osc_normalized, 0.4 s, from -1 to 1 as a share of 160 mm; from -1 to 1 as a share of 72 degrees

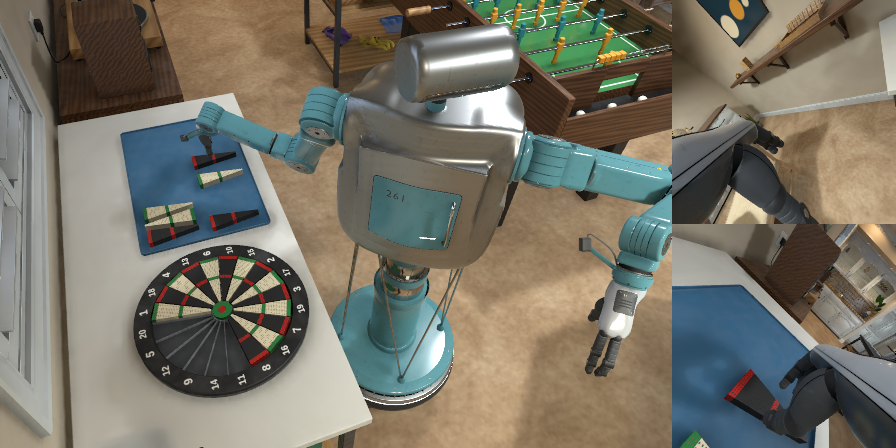R -127 -692 53, 0 0 -100, -77 -63 0, 22, tips 15 21 124, 15 73 126, 6 44 74. L 353 399 271, 0 0 -100, -100 0 0, 96, tips 15 12 123, 21 -106 124, 4 -106 125. Base. Camera 984 62 1149, -64 -18 -74, -31 95 3

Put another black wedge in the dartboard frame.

[-0.003, 0.001, -0.028, 0.000, 0.000, 0.000, 0.54, 0.000, 0.000, 0.000, 0.000, 0.000, 0.000, 0.000, 0.000, 0.000, 0.000, 0.000, 0.000, 0.000, 0.000, 0.000, -1.00, 0.000, 0.000, 0.000, 0.000, 0.000, 0.000, 0.000, 0.000, 0.000, 0.000, 0.000, 0.000]
